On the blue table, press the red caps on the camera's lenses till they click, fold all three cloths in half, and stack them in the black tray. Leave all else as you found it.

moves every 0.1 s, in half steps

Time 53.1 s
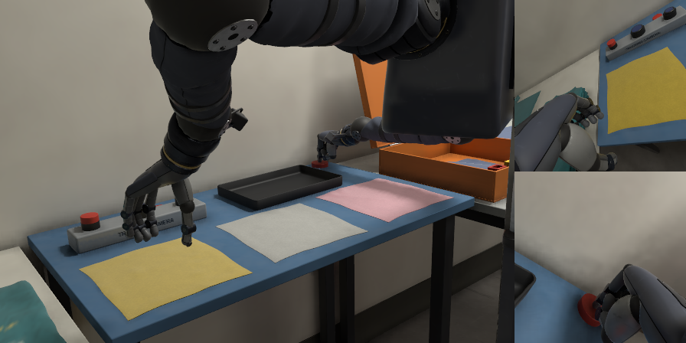C516 R548608657475588540454453575000t521544581i517548625m506544574r490540566l478538560e623567559 L465578436500600500585500447057t515490624i521417626m504417625r487417622l472415609e496495351

R515506464500500500500
R515506464
R515506464
R516504462
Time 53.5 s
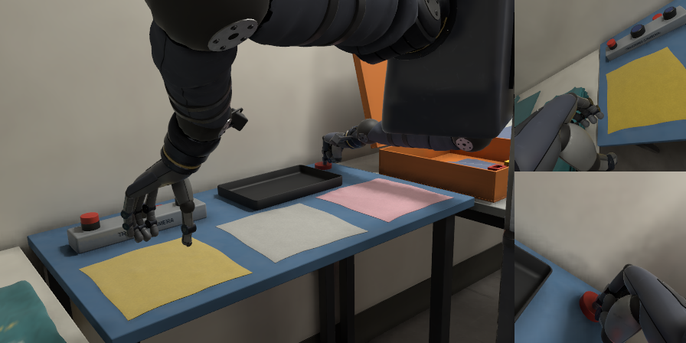C516 R551608649475588540454453575000t521544581i517547624m506544574r490540566l478538560e627570552 L465578437500600500585500447057t515490624i521417626m504417625r487417622l472415609e496495351

R516506462 L500500500
R516506462
R515506464
R512502474i500501500
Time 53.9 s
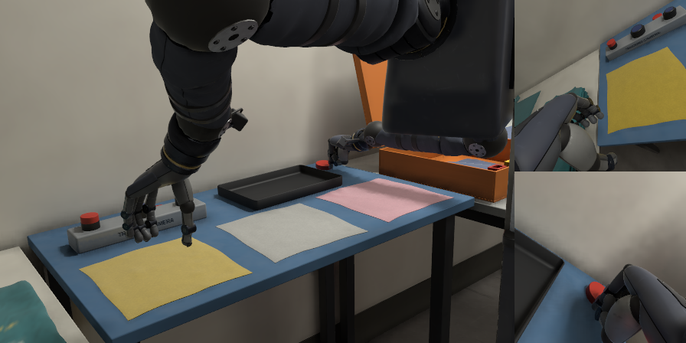C516 R554609641475588540454453575000t521543580i518545624m506544574r490540566l478538560e632572545 L465578437500600500585500447057t515490624i521417626m504417625r487417622l472415609e496495351

R505500485i500501500
R501500494i499503501
hold
Ri500502501
